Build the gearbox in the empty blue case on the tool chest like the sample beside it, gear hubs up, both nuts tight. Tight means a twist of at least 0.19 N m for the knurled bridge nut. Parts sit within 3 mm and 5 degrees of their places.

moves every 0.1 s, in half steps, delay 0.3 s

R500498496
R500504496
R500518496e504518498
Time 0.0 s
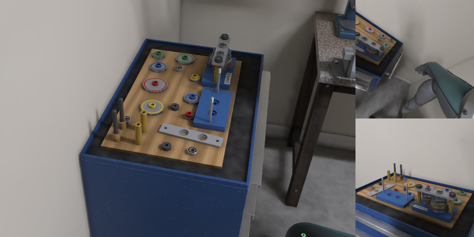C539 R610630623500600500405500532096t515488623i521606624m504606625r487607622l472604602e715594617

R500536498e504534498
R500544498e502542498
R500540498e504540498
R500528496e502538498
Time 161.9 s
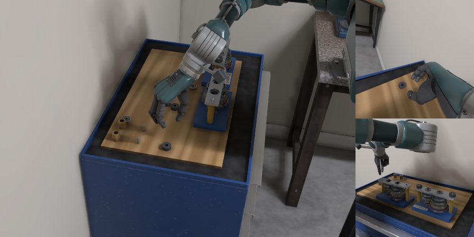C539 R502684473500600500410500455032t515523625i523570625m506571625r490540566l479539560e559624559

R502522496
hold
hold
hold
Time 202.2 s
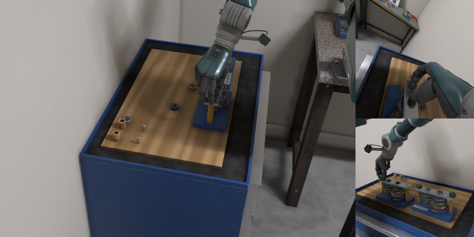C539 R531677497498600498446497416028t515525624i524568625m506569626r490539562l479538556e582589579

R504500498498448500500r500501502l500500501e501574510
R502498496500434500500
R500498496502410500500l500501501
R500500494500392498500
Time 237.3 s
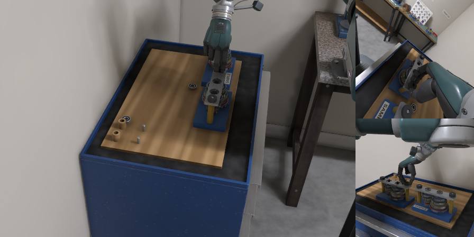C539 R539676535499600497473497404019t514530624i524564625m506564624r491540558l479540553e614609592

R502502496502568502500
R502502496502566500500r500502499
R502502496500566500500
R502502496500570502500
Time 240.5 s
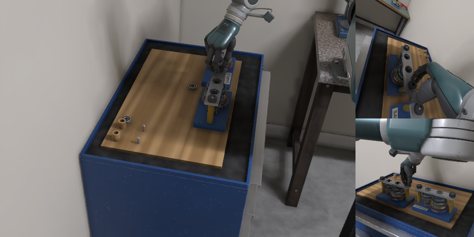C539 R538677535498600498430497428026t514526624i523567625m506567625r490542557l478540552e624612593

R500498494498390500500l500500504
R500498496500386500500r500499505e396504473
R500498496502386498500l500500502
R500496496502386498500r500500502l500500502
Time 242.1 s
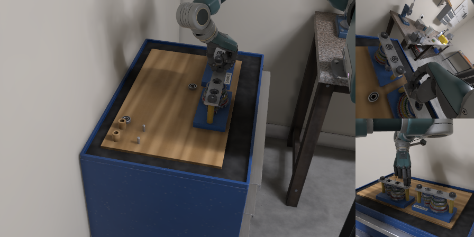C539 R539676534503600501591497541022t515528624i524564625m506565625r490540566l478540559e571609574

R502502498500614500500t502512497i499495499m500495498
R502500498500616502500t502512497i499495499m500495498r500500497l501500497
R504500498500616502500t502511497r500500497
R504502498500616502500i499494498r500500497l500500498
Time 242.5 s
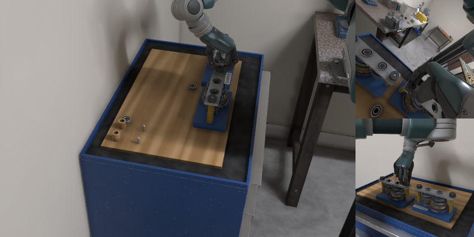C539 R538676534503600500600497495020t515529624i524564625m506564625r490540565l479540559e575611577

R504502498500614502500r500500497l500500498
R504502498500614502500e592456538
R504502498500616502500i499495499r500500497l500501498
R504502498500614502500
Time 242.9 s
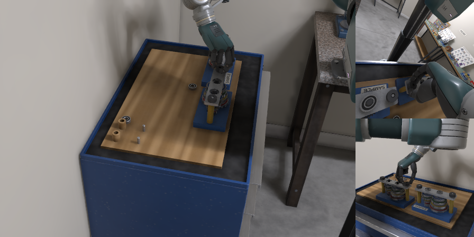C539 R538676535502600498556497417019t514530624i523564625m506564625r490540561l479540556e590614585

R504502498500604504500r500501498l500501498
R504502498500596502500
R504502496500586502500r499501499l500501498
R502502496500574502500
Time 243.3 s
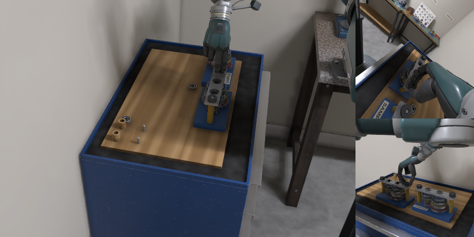C539 R538676535500600497487497401019t514530624i524564625m507564625r491540558l479541554e610609592

R502502496502568502500
R502502496502566502500i499494498r500502499
R504502494502566502500e512496501
R502502496502566502500
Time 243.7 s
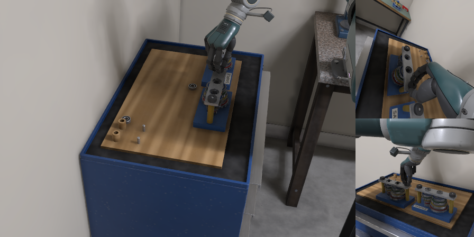C539 R539676535498600497432497427019t515530624i524564625m507564625r490541557l478542552e623609593

R502502496502568500500
R502502496502578500500
R502500496502588502500e452534495
R500500496502598502500
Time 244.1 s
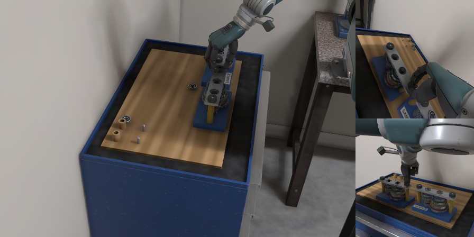C539 R539677535497600499404497472019t515530624i524564625m507564625r490542556l478542551e626609593

R500500496500606502500
R500498496502584502500
R500498496504542500500
R502498496502512500500
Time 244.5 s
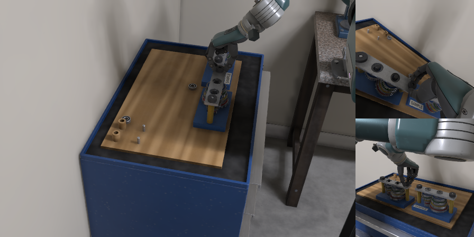C539 R539677535497600500406497535019t515530624i524564625m507564625r490542556l478542551e615614592

hold
Rt503509498i499496499
Rt502506498i500497499m499497499
R502500496502492498500t501503500i500499500m500499500
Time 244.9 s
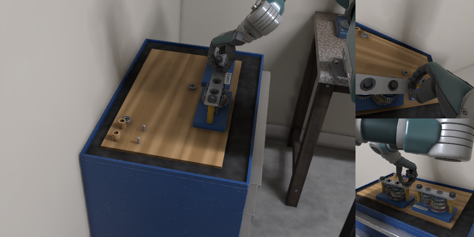C539 R539677534496600501421497561019t514530624i524564625m507564625r490542556l478542551e603618589

R502500496502482498500t499500500i500499500m501500500
R502500498500454500500t500499500i500501500m501501500
R502500498500420500500t500498500i500501500m500502500
R504500500500402500500i500502500m500502500
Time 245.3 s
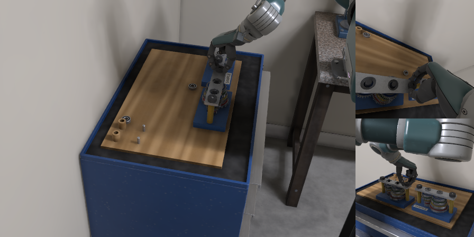C539 R539677534497600501419497559020t515529624i524564625m506564625r490542556l478542551e603618589

R504500498500406500500
R502500498498414500500i500501500
R498498496498420500500
R498498498498426502500i499500499
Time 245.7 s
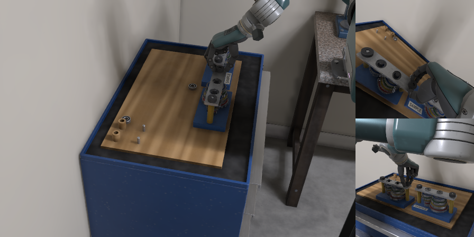C539 R539677535497600501400497506025t515527624i524567625m507567625r490542556l478542551e618614593

R500498498500428502500
R502498500500428500500t500499500i500501500r500499504l500500502
R500498498500428500500m499501500l500499503e472496500
R500498496500428500500r500499503l501498505
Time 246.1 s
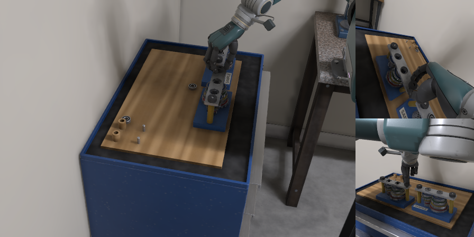C539 R539677535497600498412497453025t515527624i523567625m507567625r490542556l478542551e627612593

R500498496500418500500t500499500r500500502
R502500496500404500500r500500502l500500503
R500498496498394500500l500500502
R500498494500388498500r500500502e399510479
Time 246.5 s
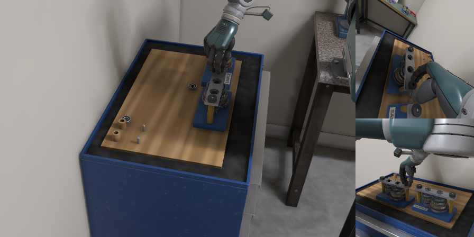C539 R538677535498600498447497415027t515526624i524568625m506568625r490541560l478540555e622611593

R500498494500386498500r500500502l500500502
R500498496500386500500r500500502e396504465
R502498496502386500500r500500502l500500501
R502498498502386500500
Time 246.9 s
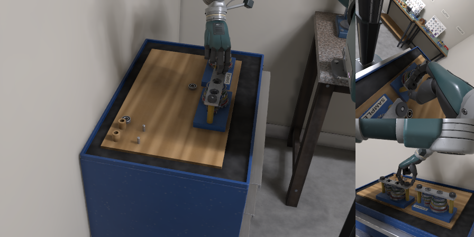C539 R538677535500600497520497402028t515526624i524568625m506568625r490541562l478540557e605613591

R502498498502388498500r500499501e419496456
R502498498504388498500r500499501l501499501
R502498496504386500500e437462460
R502498496504386500500r500500501
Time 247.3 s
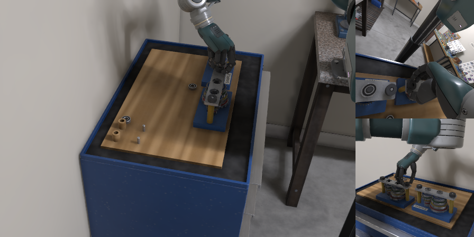C539 R538677534502600497585497447028t515526624i524568625m506568625r490541565l478540559e586614583

R502496498502406500500t500504500i500496500m500495500r500500501
R502500498502438498500
R502500500t500504500i500496500
R502500500502504500500t500501500i500501500
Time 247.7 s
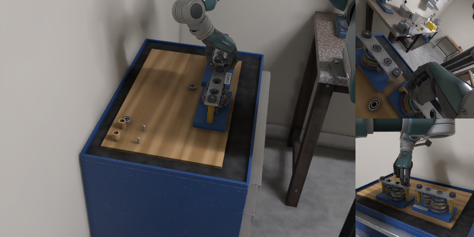C539 R538676534502600500597498524027t515526624i524568625m506568625r490540566l479539560e573609575

R502500498500542502500t501504499i500499500r500500499l500500499
R502502498500580502500t501509498i499497499m500496498r500500497l500500498
R502502500500606502500t502512497i499494499m500494498l501500497
R502500500500614500500r500500497
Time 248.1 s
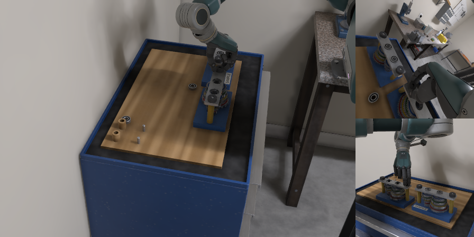C539 R538676534503600501593497536022t514528624i524565625m506564625r490540566l479539560e571609573

R504500500500616502500t503512497i499494499m500494498r500500497l501501497
R504500498500618502500r500500497
R504502498498618502500r500500497l500500498
R504502498498616502500m500494498r500500497l500500498
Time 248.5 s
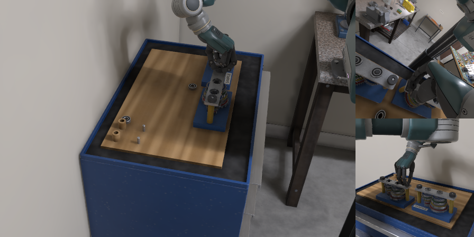C539 R538677534502600499593497464019t514530624i524564625m506564625r490540563l479539557e578612579

R504502498500616502500
R504502498500618500500r500501497l500501498
R504502498498614502500
R504502498500606502500e587464518
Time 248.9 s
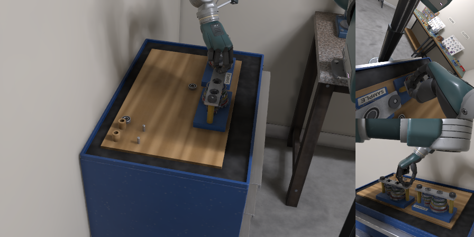C539 R538676535500600497537497407019t514530624i524564625m506564625r491540559l479540554e596614587

R504502496500596502500r499501499l500501498
R504504496500584502500
R504504496500574502500
R504502496500568500500i499494498r500502499
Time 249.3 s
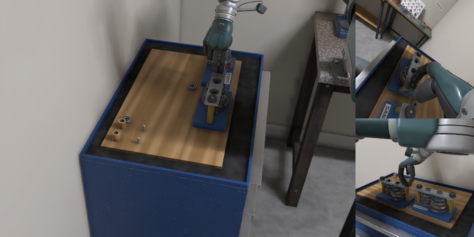C539 R538676535499600498461498408019t514530624i524564626m506564625r491541557l479541552e615611592

R504502496500566500500
R504502494500568502500
R504502494500568502500
R504502494500572500500
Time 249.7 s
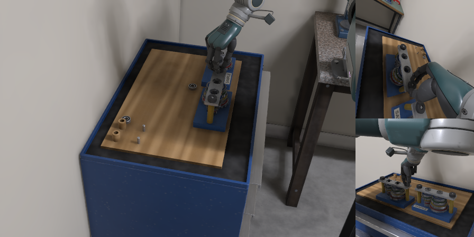C539 R539677535498600498420497440019t515530624i524564625m506564625r490543556l478541551e625609593

R502502494500580500500
R502500494502588502500e446532494
R500500494502600502500
R500500494500608502500
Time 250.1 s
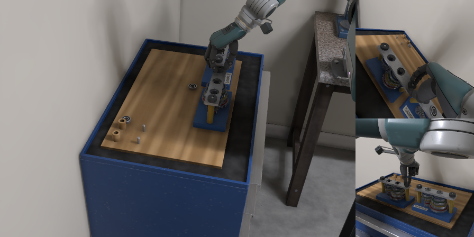C539 R539677535497600499401497486019t515530624i524564625m506564625r490543556l478541551e625610593

R500500496500582502500
R500500496502540502500
R502498496502510500500
hold
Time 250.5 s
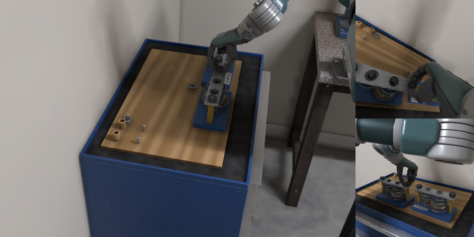C539 R539677534497600500415497553019t515530624i524564625m506564625r490543556l478541551e609617591

hold
R502500496500490500500t502510497i499495499
R502500496500472500500t501505499i500498499m500498499
R502500498500438500500t500499500i500501500m500501500
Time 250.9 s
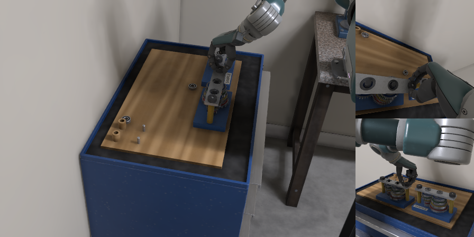C539 R539677535497600501420497560019t515530624i524564625m506564625r490543556l478541551e603619589

R502502496500408500500i500501500
R502502498500402500500t500498500i500502500m500502500
R502500498500410500500t500498500i500502500m500502500
R502500496500418500500t500497500i500502500m500502500
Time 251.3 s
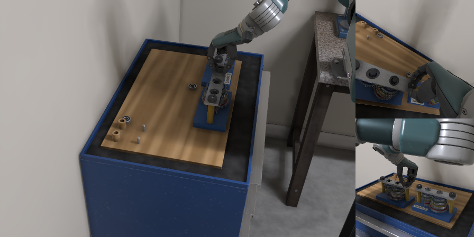C539 R539677535497600501409497542020t515529624i524565625m506564625r490543556l478541551e610617591

R500498496500424500500t500498500m500502500
R500498498498428500500
R500500500498428500500r500499501l500499501
R500500500500428502500r500500503l501497503e484490503
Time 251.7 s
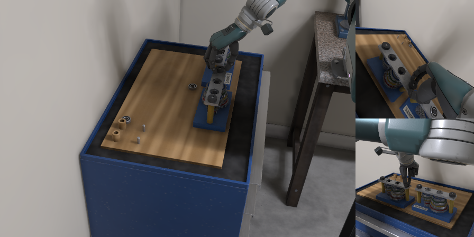C539 R539677535497600500403497478025t515527624i524567625m506567625r490543556l478541551e626613593

R500498496500426502500r500499505l500498505
R500498496500424500500r500497505
R502500494500412498500r500498506l500500503
R502498496500400500500l500501503
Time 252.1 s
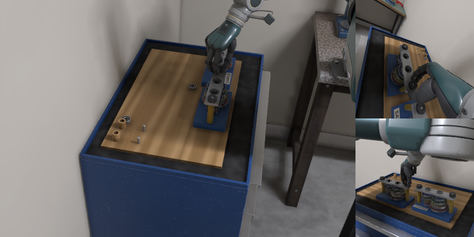C539 R539677535498600498426497433027t515526624i524568625m506568625r490543557l478540552e625611593

R502498496500392500500l500501503
R500498496500388500500r500500502l501500502
R500498494500386498500l501500501
R502498494502386498500l501500501e398506463
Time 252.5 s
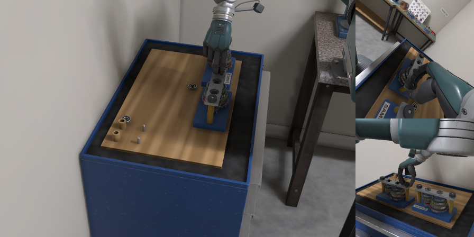C539 R538677535499600497488497401027t515526624i524568625m506568625r490541564l478539557e613613592

R502498496502386498500l500500501
R502498498502386498500e417498458
R502498498502386500500
R502498498504388500500e433474459
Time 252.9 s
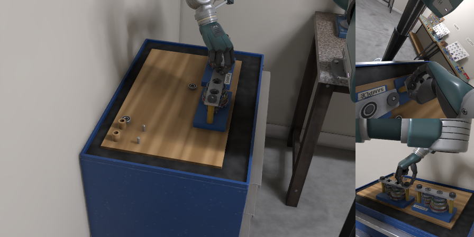C539 R538677534501600497563497423027t515526624i524568625m506568625r490540566l479540559e593615586

R502498496504388500500e437446460
R502498498504390500500t500501500i500498500m500497500e447434460
R502498498502418500500t500504500i500495500m500495500
R502498498500452498500m500495500
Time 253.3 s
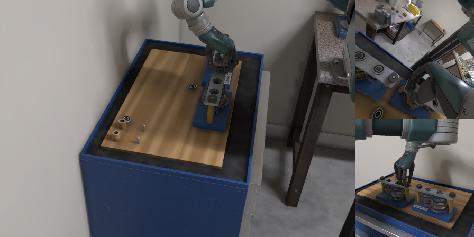C539 R538677534502600499600498492027t515526624i524568625m506568625r490540566l478539559e578614578

R502500500500488498500t500504500i500495500m500495500e498496498
R502500498502516500500t500501500i500499500m500499500
R502500498502558502500t501506498i499498499m500498498r500500499l500500499
R502500498500592502500t502511497i499496498m500496497r500500497l500500497e528510524
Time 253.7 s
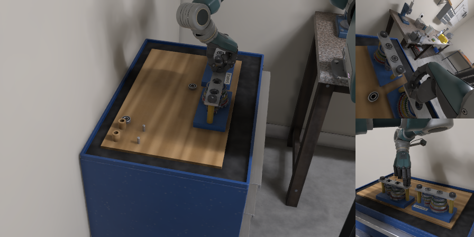C539 R539677534502600500592498540022t515528624i524565626m506565626r490540566l478539559e570605573

R502502500498612502500t502513496i499494498m500494497l501500497
R502500500500616502500t502512497r500500497e554508538
R504500498500616500500r500500497l501501498
R504502498498616500500l501501498
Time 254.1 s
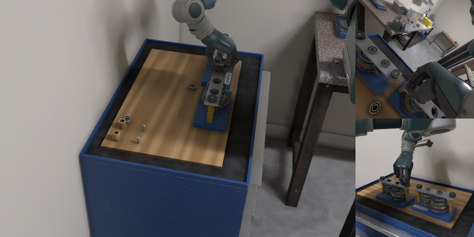C539 R538677534502600500600498496020t514529624i524564625m506564625r490540564l478540558e573606575

R504502498498616502500r500500497l500500498
R504502498500616502500t503512497r500500497l500500498
R504502498500616502500
R506502498500616502500r500501497l500501498
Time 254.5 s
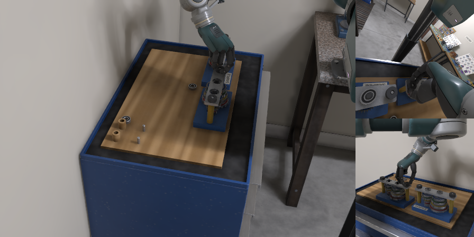C539 R538677534502600497565497424019t514529624i524563625m506563625r490540561l479540555e586608584

R506502498500610502500
R504502498500602502500
R504502496500592502500t504511497r499501499l500501499
R504502496500580502500
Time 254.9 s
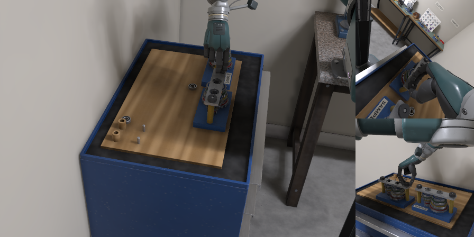C539 R538677535499600497488497401019t514530624i524563625m506564625r490541558l479541553e608609591

R504502496500572502500
R504502496500568500500r500502499l500500499
R504502494500566500500
R504502494500566502500e506498500
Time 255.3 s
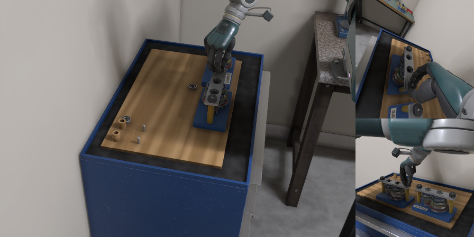C539 R538677535498600498437497423019t514530624i524564625m506564625r490542557l478542552e622609593

R504502494502566502500
R504500494502572500500
R502500494500584500500
R502500494500592502500
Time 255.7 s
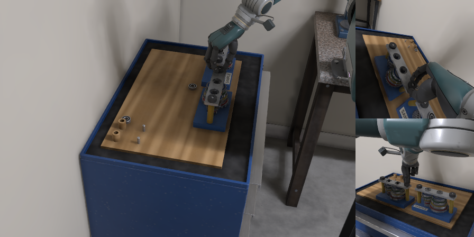C539 R539677535497600498406497466019t515530624i524564625m506564625r490543556l478542551e626609593

R502500494502602502500e409550486
R500498494502602502500
R500498494502566502500
hold
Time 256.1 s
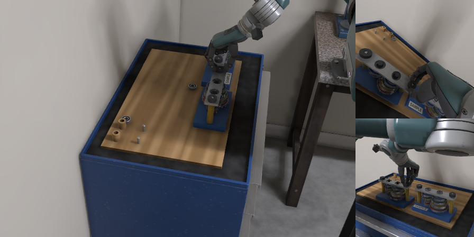C539 R539677535497600500403497525019t515530624i524564625m506564625r490543556l478542551e618611593

R502498496502504500500
hold
hold
R502498496500488500500t502508498i499495499m500496499
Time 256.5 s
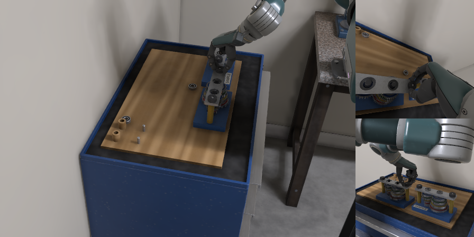C539 R539677535497600501420497560019t515530624i524564625m506563625r490543556l478542551e603619589

R502498496500472500500t501502500i500499500m500499500
R502500498500440500500t500499500i500501500m500501500
R502500496500410498500t499499500i500501500
R504500498500402498500t499498500i500502500m500502500
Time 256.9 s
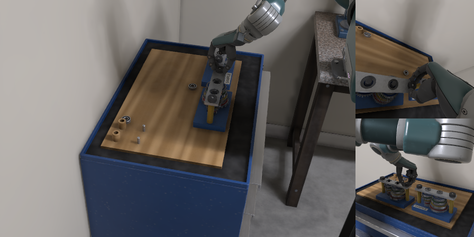C539 R539677535497600501417497556019t515529624i524564625m506564625r490543556l478542551e604618590

R504500498500408500500i500502500
R502500498498416502500
R500500498498424502500m500500499
R500498498500430500500m500500499
